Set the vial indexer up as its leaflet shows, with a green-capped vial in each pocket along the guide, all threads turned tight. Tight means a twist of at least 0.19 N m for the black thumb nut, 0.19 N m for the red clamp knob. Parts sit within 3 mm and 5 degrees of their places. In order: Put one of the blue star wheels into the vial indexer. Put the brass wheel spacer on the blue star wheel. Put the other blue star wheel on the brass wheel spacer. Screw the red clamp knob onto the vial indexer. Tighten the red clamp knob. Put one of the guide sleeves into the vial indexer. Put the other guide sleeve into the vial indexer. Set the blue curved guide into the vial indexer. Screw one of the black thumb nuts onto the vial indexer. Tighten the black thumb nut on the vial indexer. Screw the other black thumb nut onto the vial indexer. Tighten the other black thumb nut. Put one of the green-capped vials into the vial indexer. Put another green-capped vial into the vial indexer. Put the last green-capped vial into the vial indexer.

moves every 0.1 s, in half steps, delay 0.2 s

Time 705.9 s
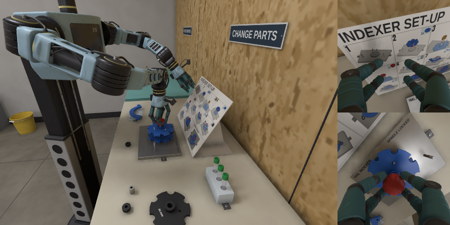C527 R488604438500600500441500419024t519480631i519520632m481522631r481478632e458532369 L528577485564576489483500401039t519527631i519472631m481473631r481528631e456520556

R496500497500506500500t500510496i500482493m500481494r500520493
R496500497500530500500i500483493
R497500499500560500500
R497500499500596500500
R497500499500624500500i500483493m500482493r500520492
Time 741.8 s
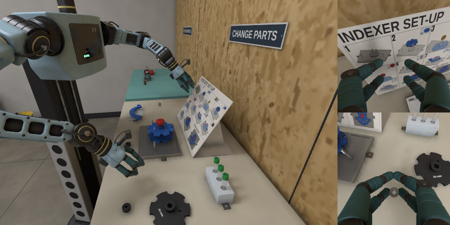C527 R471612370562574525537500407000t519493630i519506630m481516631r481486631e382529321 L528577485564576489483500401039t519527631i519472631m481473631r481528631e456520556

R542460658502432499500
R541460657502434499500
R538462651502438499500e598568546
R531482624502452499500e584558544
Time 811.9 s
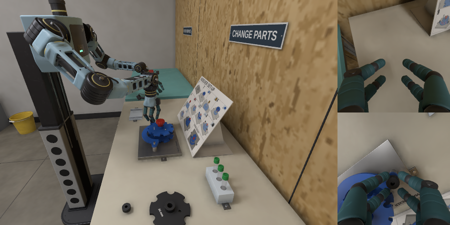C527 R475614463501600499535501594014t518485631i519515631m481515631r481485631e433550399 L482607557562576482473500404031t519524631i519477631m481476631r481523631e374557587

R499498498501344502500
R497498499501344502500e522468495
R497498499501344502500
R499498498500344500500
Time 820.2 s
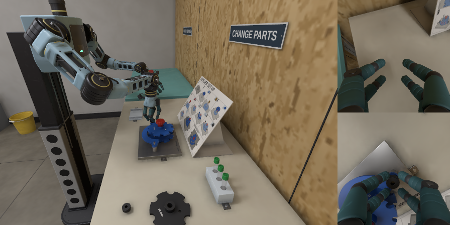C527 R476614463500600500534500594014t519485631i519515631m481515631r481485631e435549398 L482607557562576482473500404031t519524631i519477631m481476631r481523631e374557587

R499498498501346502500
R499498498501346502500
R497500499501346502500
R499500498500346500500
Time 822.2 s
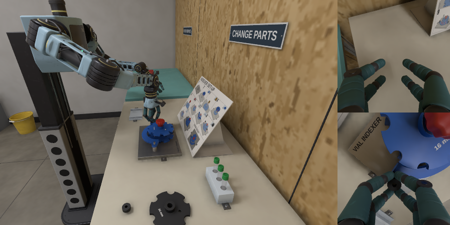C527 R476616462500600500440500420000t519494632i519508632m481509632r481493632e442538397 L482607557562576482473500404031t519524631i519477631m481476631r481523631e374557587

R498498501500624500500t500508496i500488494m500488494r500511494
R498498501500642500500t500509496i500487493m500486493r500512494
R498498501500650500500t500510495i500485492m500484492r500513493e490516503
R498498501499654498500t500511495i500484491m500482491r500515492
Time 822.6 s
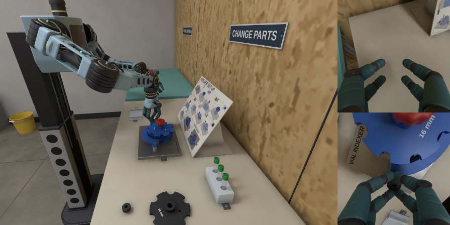C527 R476616462500600500409500458000t519495630i519506630m481507630r481496630e441540397 L482607557562576482473500404031t519524631i519477631m481476631r481523631e374557587

R498498501499654498500
R496498502500656500500m500483491
R498498501500656500500
R498498501500656500500
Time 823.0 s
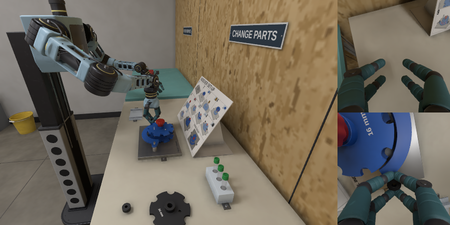C527 R476616462500600500407500536000t519495630i519506630m481507630r481496630e439543397 L482607557562576482473500404031t519524631i519477631m481476631r481523631e374557587

R498498501500654500500i500484491
R498498501500654500500
R498498501500654500500
R498498501500656500500e484524508
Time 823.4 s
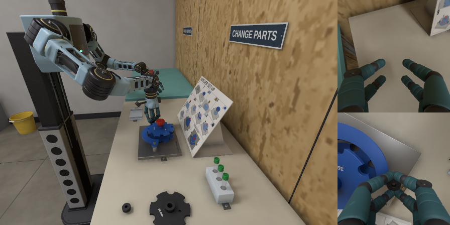C527 R475616462500600500463500593000t519495630i519506630m481507630r481496630e436547398 L482607557562576482473500404031t519524631i519477631m481476631r481523631e374557587

R498498501499656498500
R498498501499656498500
R498498501499654498500
R498498501500654500500
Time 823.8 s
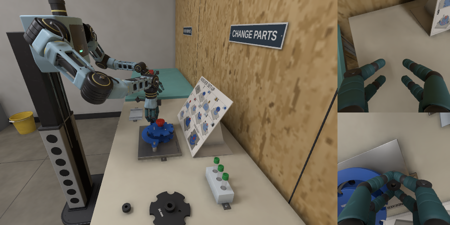C527 R475616462500600500543500590000t519495630i519505630m481507630r481496630e433551399 L482607557562576482473500404031t519524631i519477631m481476631r481523631e374557587

R498500501500654500500
R498500501500656500500
R498498501499656498500e477528517
R496498502499656498500
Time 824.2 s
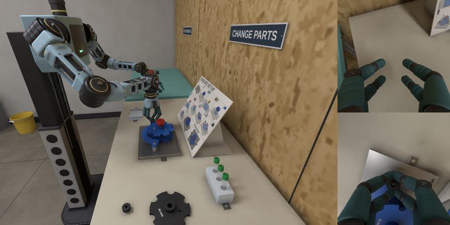C527 R476616462500600500595500531000t519495630i519505630m481507630r481496630e429556401 L482607557562576482473500404031t519524631i519477631m481476631r481523631e374557587

R496498502499654498500
R496500502499654498500
R496500502499654498500
R496500502499656498500
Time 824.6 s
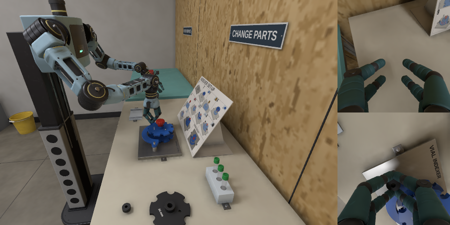C527 R476616462500600500592500461000t519495630i519506630m481507630r481496630e426559403 L482607557562576482473500404031t519524631i519477631m481476631r481523631e374557587

R496498502500656500500e468528535
R499498503500654500500
R499498503500650500500
R499500503499634498500
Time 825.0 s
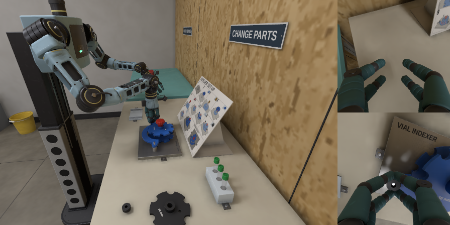C527 R475617462500600500534500406000t519495630i519506630m481507630r481496630e421564408 L482607557562576482473500404031t519524631i519477631m481476631r481523631e374557587

R498500501499610498500
R498500501499572498500
R498498501500540500500
hold
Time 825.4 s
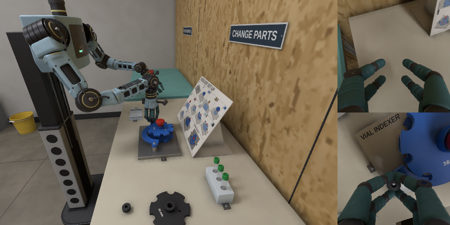C527 R475617462500600500457500410000t519495630i519506630m481507630r481496630e415569414 L482607557562576482473500404031t519524631i519477631m481476631r481523631e374557587

hold
hold
hold
hold
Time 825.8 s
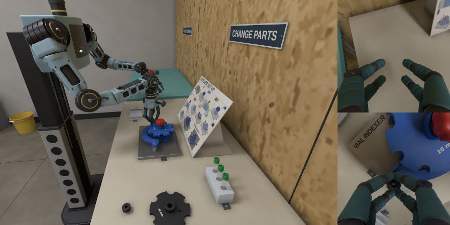C527 R475617462500600500447500415000t519495630i519506630m481507630r481496630e415569415 L482607557562576482473500404031t519524631i519477631m481476631r481523631e374557587

Rt499506497i500489495m500488494r500509495
Rt499497500i500500499m500499499r500498500
Rt499491501i500508501m500507500r500490501
Rt500490501i500509501m500508501r500489502
R498500501t500493501r500491501
Ri500507501r500495501
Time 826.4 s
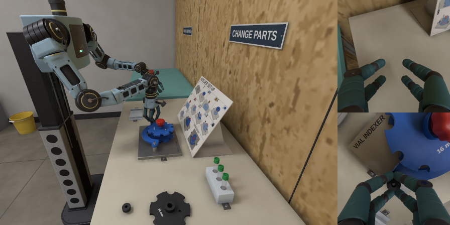C527 R475617462500600500446500416002t519490630i519508630m481510630r481492630e415569415 L482607557562576482473500404031t519524631i519477631m481476631r481523631e374557587

Rm500502500
R497498499500494500500i500501500
R499496498500470500500e513492486
R499494498500440500500i500499500
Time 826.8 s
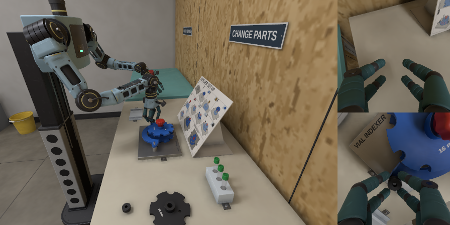C527 R475617463500600500447500415014t519485631i519516631m481515631r481485631e415569415 L482607557562576482473500404031t519524631i519477631m481476631r481523631e374557587

R499490498500404500500
R499488498500376500500
R498490496500360500500
R498492496500352500500e538468460
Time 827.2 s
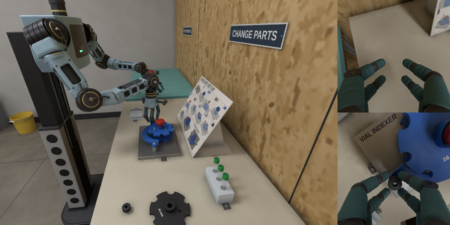C527 R476616463500600500477500403014t519485631i519515631m481515631r481485631e418567412 L482607557562576482473500404031t519524631i519477631m481476631r481523631e374557587

R498496496500348500500e539466462
R498498496501346502500
R498500496501346502500
R498500496501346502500
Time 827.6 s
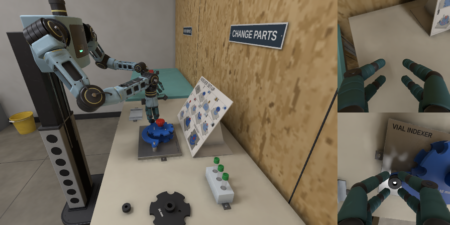C527 R475615463501600499552499414014t519485631i519515631m481515631r481485631e424562406 L482607557562576482473500404031t519524631i519477631m481476631r481523631e374557587

R499500498501346502500
R499498498501346502500
R499498498501346502500
R499498498501346502500
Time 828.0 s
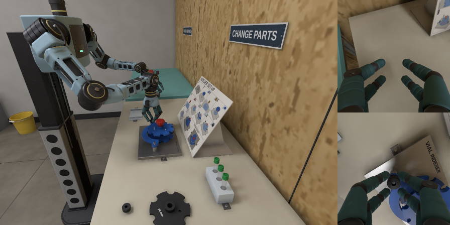C527 R476615463501600499598499479014t519485631i519515631m481515631r481485631e428557402 L482607557562576482473500404031t519524631i519477631m481476631r481523631e374557587

R497498499501344502500e527466483
R499498498501344502500
R499498498501344502500
R499500498501346502500
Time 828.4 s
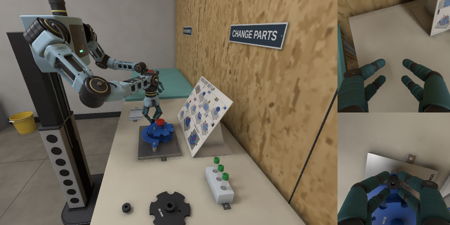C527 R475615463500600500582500557014t519485631i519515631m481515631r481485631e432553400 L482607557562576482473500404031t519524631i519477631m481476631r481523631e374557587

R498500496500346500500
R497500499500346500500
R496498497500346500500
R499498498501346502500
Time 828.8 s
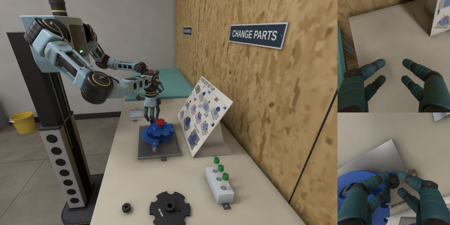C527 R476615463500600500524500597014t519485631i519515631m481515631r481485631e434549398 L482607557562576482473500404031t519524631i519477631m481476631r481523631e374557587

R499498498501346502500
R497498499501344502500e520470499
R497498499500344500500
R497498499500344500500
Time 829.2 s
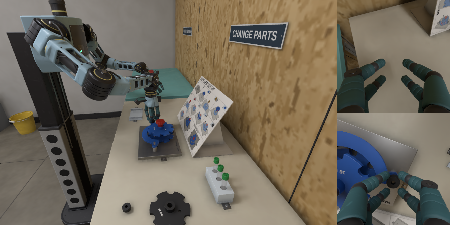C527 R475615463500600500446500584014t519485631i519515631m481515631r481485631e437546397 L482607557562576482473500404031t519524631i519477631m481476631r481523631e374557587

R499500498500346500500
R499500498500346500500
R499504498500346500500
R499506498500350500500
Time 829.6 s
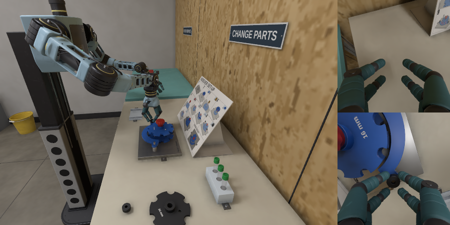C527 R475615463500600500402500517014t519485631i519515631m481515631r481485631e440541397 L482607557562576482473500404031t519524631i519477631m481476631r481523631e374557587

R497508499502368499500
R496508497500390500500t500505500i500495500m500495500r500505500
R497504499502428499500
R498502496500460500500t500505500i500495500m500495500r500505500
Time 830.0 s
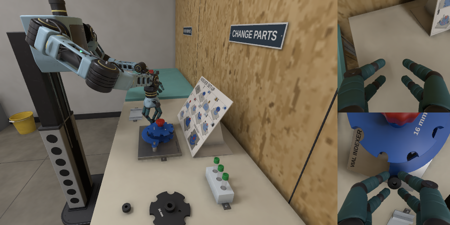C527 R476616463500600500423500436013t519485631i519515631m481515631r481485631e442538398 L482607557562576482473500404031t519524631i519477631m481476631r481523631e374557587

R499500498t500505500i500495500m500495500r500506500
Rt500505500i500499500m500495500r500505500
Rt500505500m500495500r500505500
Rt500502499i500495498m500496498r500504498
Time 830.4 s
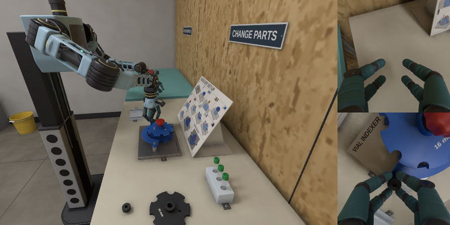C527 R475616462500600500440500420002t519491631i519510632m481510631r481491631e442538398 L482607557562576482473500404031t519524631i519477631m481476631r481523631e374557587

Rt500506496i500486494m500489494r500510494
Rt500508495i500483492m500486493r500512493
Rt500509496r500513494
R497498499500504500500i500487494m500487494
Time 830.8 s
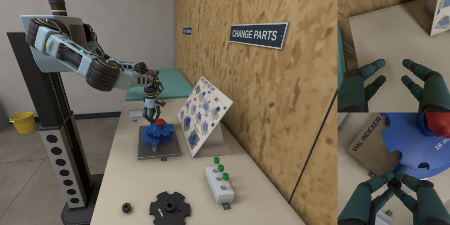C527 R476617462500600500441500420000t519494630i519508631m481507631r481495630e442538398 L482607557562576482473500404031t519524631i519477631m481476631r481523631e374557587

R498498501500528500500
R497498499500560500500e500502500
R497498499500596500500
R497498499500624500500
R497498499500642500500t499509496i500485493m500485493r500513493
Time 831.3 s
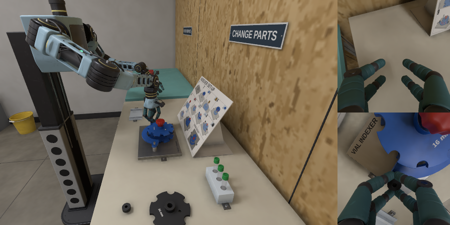C527 R476617462500600500432500427000t519495630i519507630m481507631r481496630e442538398 L482607557562576482473500404031t519524631i519477631m481476631r481523631e374557587

R497500499500650500500t499510495i500483492m500483491r500515492
R498498501500654500500t499511494i500482490m500481490r500516490
R498498501499654498500
R496500502500654500500
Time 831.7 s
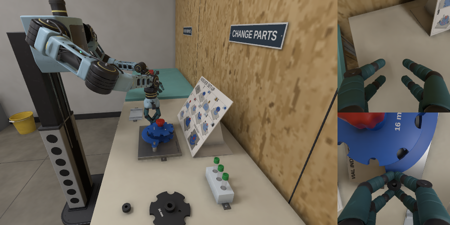C527 R476617462500600500401500486000t519495630i519506630m481507631r481496630e440541397 L482607557562576482473500404031t519524631i519477631m481476631r481523631e374557587

R496498502499654498500r500516491
R498498501500656500500
R498498501500656500500e486522507
R498500501500656500500i500483491
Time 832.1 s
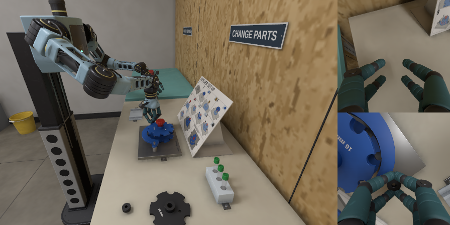C527 R475617462500600500429500570000t519495630i519506630m481507630r481496630e437546398 L482607557562576482473500404031t519524631i519477631m481476631r481523631e374557587

R498498501500654500500
R498498501500654500500
R498498501500656500500
R498498501499656498500
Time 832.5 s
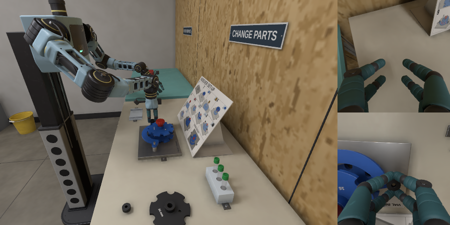C527 R475617462500600500493500600000t519495630i519506630m481507630r481496630e435548398 L482607557562576482473500404031t519524631i519477631m481476631r481523631e374557587

R498500501499656498500
R498500501499654498500e480526513
R498500501500654500500
R498500501500654500500
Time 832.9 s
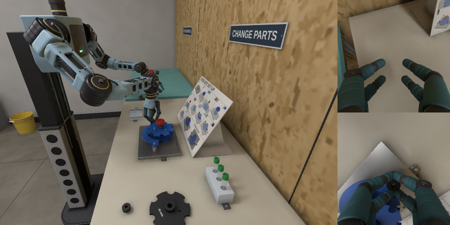C527 R475617462500600500575500566000t519495630i519506630m481506630r481496630e431554400 L482607557562576482473500404031t519524631i519477631m481476631r481523631e374557587

R498500501500656500500
R498498501499656498500
R498500501499656498500
R498500501499654498500e473530526
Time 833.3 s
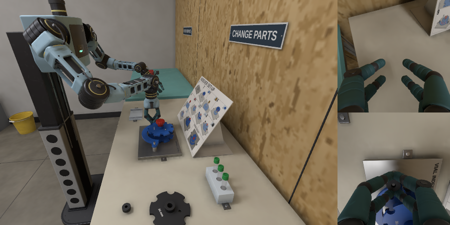C527 R475617462500600500600500491000t519495630i519506630m481506630r481496630e427558403 L482607557562576482473500404031t519524631i519477631m481476631r481523631e374557587

R498500501499654498500
R498500501499654498500
R498498501499656498500
R499498503500654500500e468528539
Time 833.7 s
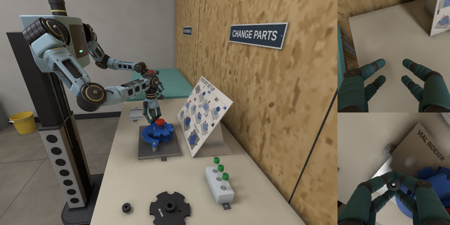C527 R475617462500600500569500428000t519495630i519506630m481507630r481496630e424562405 L482607557562576482473500404031t519524631i519477631m481476631r481523631e374557587

R498500501500650500500
R498500501500634500500
R498500501499610498500
R498500501497574499500
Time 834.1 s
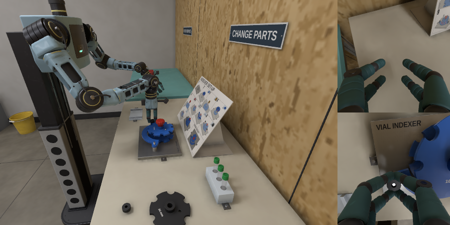C527 R475617462500600500495500400000t519495630i519506630m481507630r481496630e419566411 L482607557562576482473500404031t519524631i519477631m481476631r481523631e374557587

hold
hold
hold
hold
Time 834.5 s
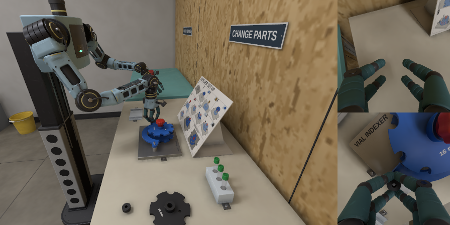C527 R475617462500600500448500415000t519495630i519506630m481507630r481496630e415569415 L482607557562576482473500404031t519524631i519477631m481476631r481523631e374557587

hold
Rm500482491
Rt500506497i500489494m500488494r500510495
Rt500497500i500500499m500499498r500498499
Rt500491501i500508501m500507500r500490501
Rt500490501i500509501m500508500r500490501
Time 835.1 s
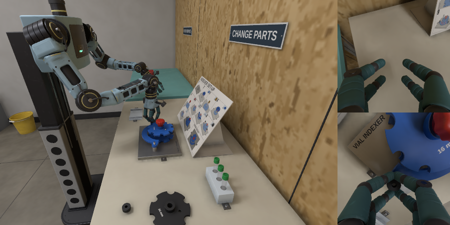C527 R475617462500600499447500415000t519495630i519506630m481507631r481495630e415569416 L482607557562576482473500404031t519524631i519477631m481476631r481523631e374557587

Ri500509501m500507501r500491502
Ri500508501m500506501r500495501
Ri500504500m500502500
R499498498502496499500i500501500m500501500
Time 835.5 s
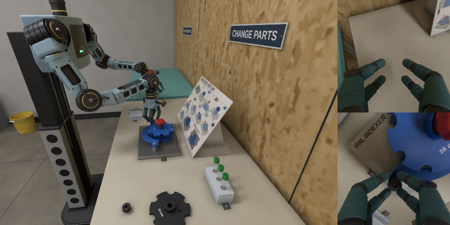C527 R475617463500600499447500415013t519485631i519515631m481514631r481486631e415569416 L482607557562576482473500404031t519524631i519477631m481476631r481523631e374557587

R499494498502476499500i500499500
R499490498500448500500e518488479
R499488498500414500500e527482470
R499488498500388500500e533476465
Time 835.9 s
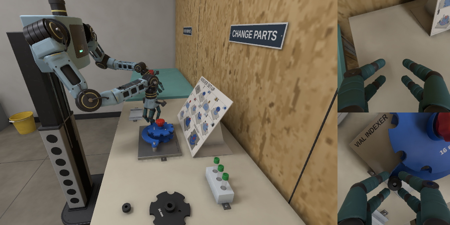C527 R475617463500600500455500411015t519485631i519516631m481515631r481485631e416569414 L482607557562576482473500404031t519524631i519477631m481476631r481523631e374557587

R499492498501372502500e535474464
R498494496501366502500e533472465
R498498496501362502500
R496498497501362502500
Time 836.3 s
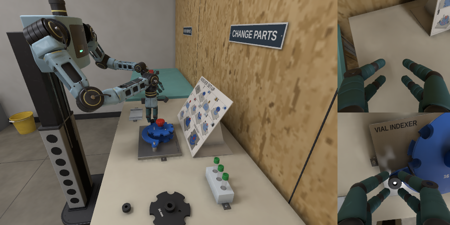C527 R476615463501600499507499400014t519485631i519515631m481515631r481485631e419566410 L482607557562576482473500404031t519524631i519477631m481476631r481523631e374557587

R497500499501360502500
R499500498501360502500
R499500498501360502500
R498498496503360501500
